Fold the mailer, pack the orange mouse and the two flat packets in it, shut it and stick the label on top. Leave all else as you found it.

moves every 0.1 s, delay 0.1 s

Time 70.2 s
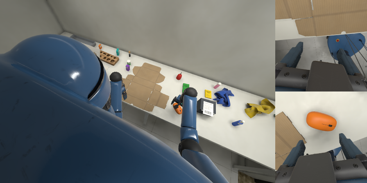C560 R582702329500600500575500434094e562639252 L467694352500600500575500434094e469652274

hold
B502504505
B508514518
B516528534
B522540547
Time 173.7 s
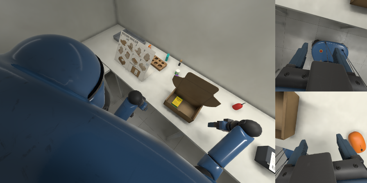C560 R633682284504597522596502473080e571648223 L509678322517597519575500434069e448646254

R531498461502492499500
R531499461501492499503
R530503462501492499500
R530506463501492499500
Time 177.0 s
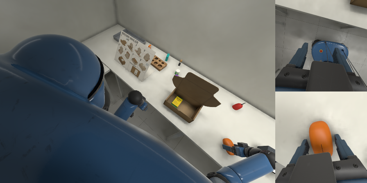C560 R661708259499596528600500503068e585644218 L509678322517597519575500434069e447646254

R500500500500500500497
hold
R500499500500500500497
hold
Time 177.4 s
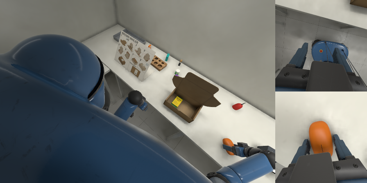C560 R661708259499596528600500503062e585644218 L509678322517597519575500434069e448646254

R500500500500500500497
hold
R500500500500500500497
hold
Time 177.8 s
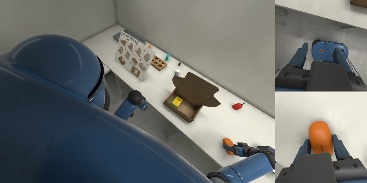C560 R661708259499596528600500503056e585644218 L509678322517597519575500434069e447646254

R499499500500500500497
hold
R500500500500500500497
hold
R500499499500500500497
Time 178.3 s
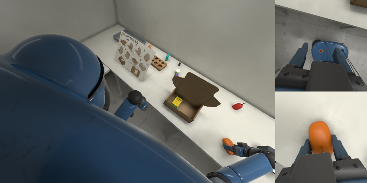C560 R661708259499596528600500503055e585644218 L509678322517597519575500434069e448646254

hold
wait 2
R500485500
R500470500
R500466500
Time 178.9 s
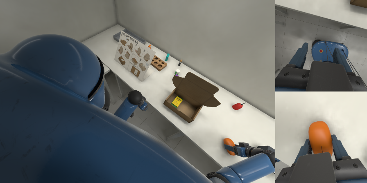C560 R661703259499596528600500503055e585644218 L509678322517597519575500434069e447646254

R499469500
R500470501
R498472503500501500500
R486482517500505500500
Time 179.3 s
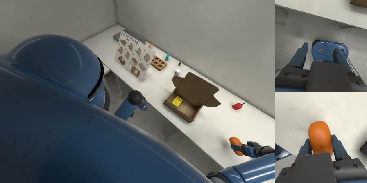C560 R661689259500596528600500502055e585644218 L509678322517597519575500434069e448646254

R472493532500510500500
R465497539500512500500
R465497539500512500500
R466497538500512500500
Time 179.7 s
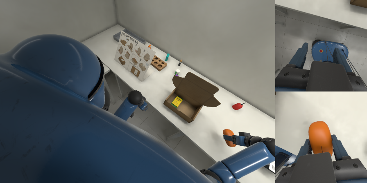C560 R646686275505596527599499485055e576647221 L509678322517597519575500434069e448646254

R466497539501512501500
R466497538501512501500
R467497538500512500500
R466497539500512500500
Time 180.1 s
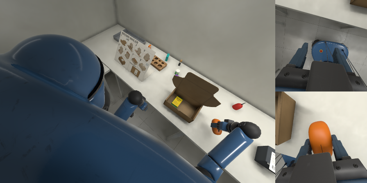C560 R633685290509596526595500469055e570648223 L509678322517597519575500434069e447646254

R465497539501512500500
R466497538501512500500
R466497538500512501500
R466496539500512501500
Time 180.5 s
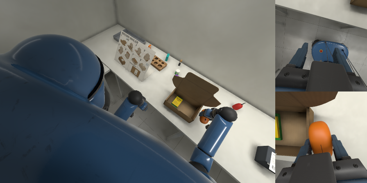C560 R616684309514596523586499450055e566647231 L509678322517597519575500434069e448646254

R468496539501512500500
R470497541501512500500
R474498539500511500500
R485498524500507500500
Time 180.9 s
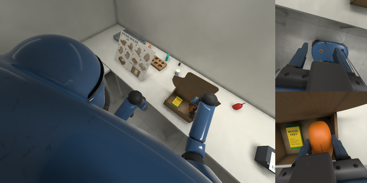C560 R604683325518596521577499436055e564645239 L509678322517597519575500434069e447646254

R495499508
hold
hold
hold
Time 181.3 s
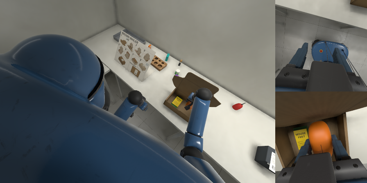C560 R601682329519596520574499433055e563643244 L509678322517597519575500434069e447646254

hold
R502521501
R503543501500499500500
R502551500
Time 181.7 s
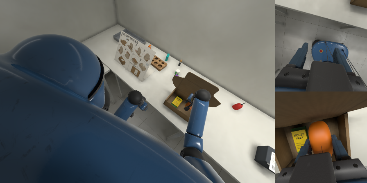C560 R602692329519596520575499434055e564643243 L509678322517597519575500434069e448646254

R501547500
R500532499
R500515499501500500512
R500505500
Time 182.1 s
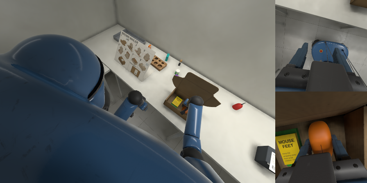C560 R602706329519596521575500434055e563643242 L509678322517597519575500434069e447646254

hold
R500500500
hold
hold
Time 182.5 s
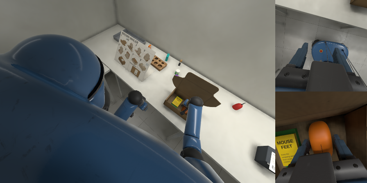C560 R602707329518596521575500434067e564643242 L509678322517597519575500434069e448646254

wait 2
R500484500 L513493515502508499497
R500468500 L526487530504515498500
R500463500 L530485535504517498500
R500464500 L530485535504518498500
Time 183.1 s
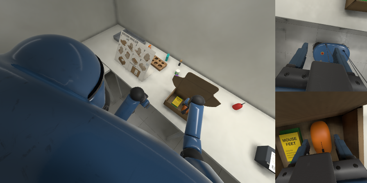C560 R602698329519596521575500434067e564644242 L516674330522595520564501423069e458650264

R500464501 L530484535505518498495
R502463500500498500497 L529484534505517498496
R509461494501488498500 L529484534504517498500
R517460489502478495500 L529484534504518497500
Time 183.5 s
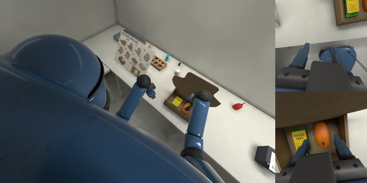C560 R603684329518596522576500435067e564643243 L527668344529594519544505410062e468652276

R521460487503474494500 L529485534505517497500
R522459487504473494496 L530485534505517498496
R521459487504473494500 L530484534504517498500
R520459488503473494497 L529484534504517498500
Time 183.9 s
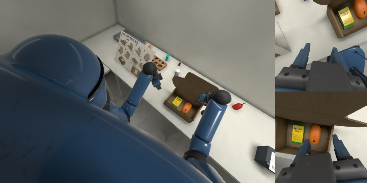C560 R611665324516593533594495467060e568643240 L541662359537591516518510402058e480650294

R521460489503473493500 L529485534505518497500
R522464490504473493500 L531485532505518497496
R524477494504473494500 L536487523505518498500
R526494500503473494495 L541491511505519497500
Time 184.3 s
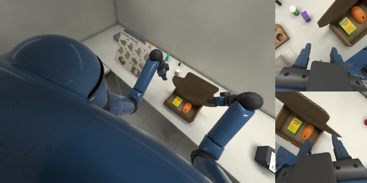C560 R621648319509590544599486508057e576641241 L554655374544589510491516402054e491643310

R529512506503473494500 L545495498505519497500
R529522510503475494500 L542498489505517498500
R518517507502485496500 L526500490503510499500
L508500496501503499497
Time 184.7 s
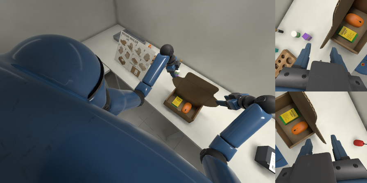C560 R633651321498587549586477545052e585637242 L573652375549587503465524409054e500637317

R499500500 L499499499500500499497
L497499500500500499497
hold
hold
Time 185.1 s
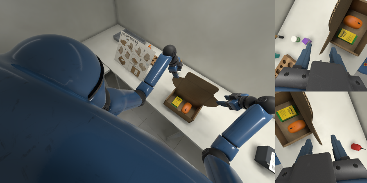C560 R634652322497587550584475549052e586637242 L575652374550586503462525411051e501637317

hold
hold
hold
hold
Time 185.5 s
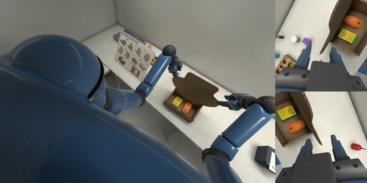C560 R634653322497587550584475548052e585637242 L575652374550586503462525411051e500637317

R499499500
R499499500
R499499500 L499499500
hold
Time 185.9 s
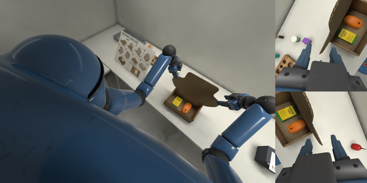C560 R634652322497587550584475548052e585637242 L575652374550586503462525411051e500637317

hold
hold
R496510503498500503495 L503511496497500503496
R493521505495500505490 L506521494495500505491
R493525506494500505500 L508525493494500505500
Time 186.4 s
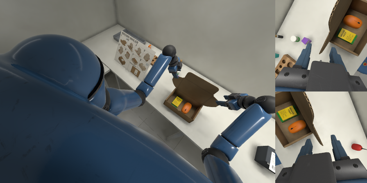C560 R633654322495587549584477549052e585637242 L575654374549587501462522410051e501637317

R493523506495500505460 L508523494495500505460
R495514504497500503460 L504513496497500503460
R498504501499500501472 L501503498499500501466
hold
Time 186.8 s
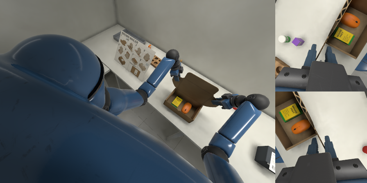C560 R630663325489590542586487550008e585636244 L578663371543590495461513409013e503635317

R500500499
hold
hold
hold
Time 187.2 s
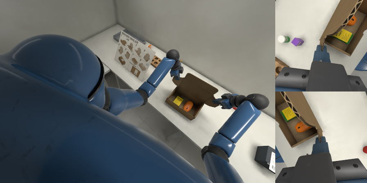C560 R630663325489590542585487550002e585636244 L578663371542590494460513409002e503635317

hold
hold
hold
R491501491500503500500 L491501490500498499500
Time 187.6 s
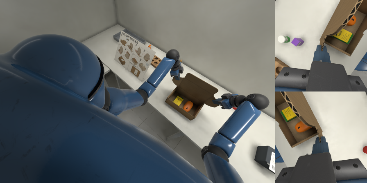C560 R630663325489590542585487550002e585636244 L578663371542590494460513409002e503635317

R482502483501506500500 L485502481500495499500
R483501486502514501500 L488501482499486497500
R487501493502522502500 L494501487498478497500
R491501498503525503500 L499501490497475496500
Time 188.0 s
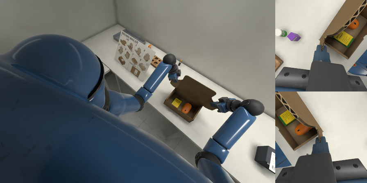C560 R625664319496589545592486536002e579641239 L573664365545589501475514404002e498641311

R492502500504526503500 L500502491498474495500
R492502500504526502500 L501502491498474495500
R491501499504526502500 L501502491498474495500
R491501501504527503500 L502502491498473495500
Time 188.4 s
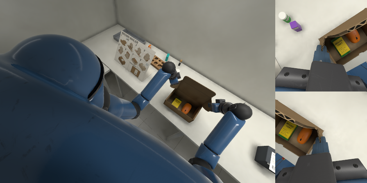C560 R621665318514586549599489491002e568647231 L573665361547586519520511403002e492646299

R491501502505529503500 L503501491497472494500
R491501503505529503500 L504502492497471494500
R491502504506528504500 L504502492498471494500
R492501504506528503500 L504501492498472494500
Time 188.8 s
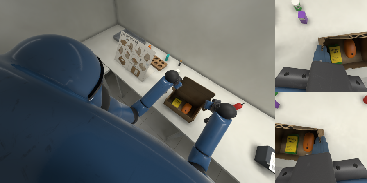C560 R618665319529583547588495453002e564648229 L574665358543584534557505418002e491648295

R491502502507526502500 L502503491499474493500
R489508495512516495500 L496508489507484488500
R487514488518505486500 L489514486516495484500
R486518483520500482500 L485518484520500482500
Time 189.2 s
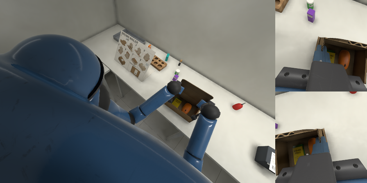C560 R612669317550570552570503429002e554651216 L572669353545570555579497439002e479651283

R487519483519499481500 L485519485521501483500
R491518488517499483500 L489518490519502485500
R495517492514499486500 L492517494516501487500
R497516494512499487500 L494517496514500489500
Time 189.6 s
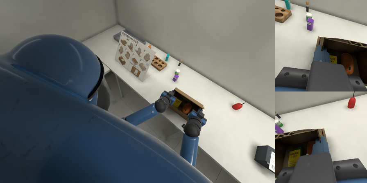C560 R609675313562542566572503431002e548651200 L569675349559543569577497436002e463652276

R497515494510499488500 L495515497513501491500
R497512495508498489500 L495513497512502494500
R498508497504498493500 L496508497507502497500
hold
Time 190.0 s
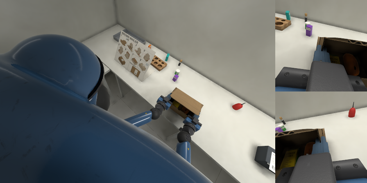C560 R607681310565522573575500433002e546651193 L566681346565522573575500434002e457651272

R500500500
R500500500
hold
L500500500501500499500
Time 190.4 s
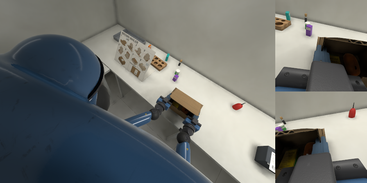C560 R607681310565521573575500434002e546651193 L566681346565522573575500433002e456651272

R500500500500500500516
hold
L500499500500500500500
hold
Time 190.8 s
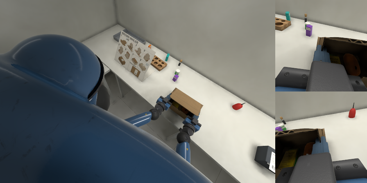C560 R607681310565521573575500434013e546651193 L566682346565521573575500433002e456651272

hold
hold
R494498494500500500505
R482494480
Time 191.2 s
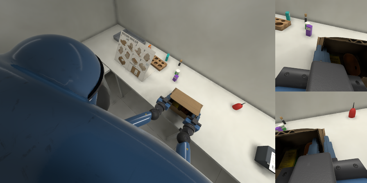C560 R606681309565521573575500434023e546650191 L566682346565521573575500433002e456651272

R472489472498497497503
R471485476491491490500
R476484484485486485500
R483486493485485484500
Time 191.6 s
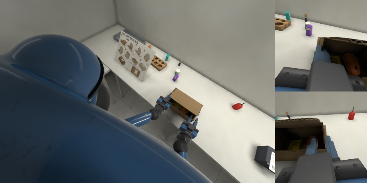C560 R594675299558523578581482444026e544646177 L566681347565521573575500433002e457651273

R488489499486486485500
R490490500486487485503
R489489499486487486500
R489489499486487486500
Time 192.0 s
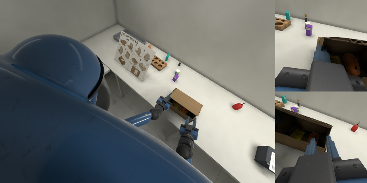C560 R589670298547528583583454469029e541645172 L566681346565521573575500433002e456651272

R489489499486486485500
R488489499485485485500
R487488499485485484504
R486487499483483482500
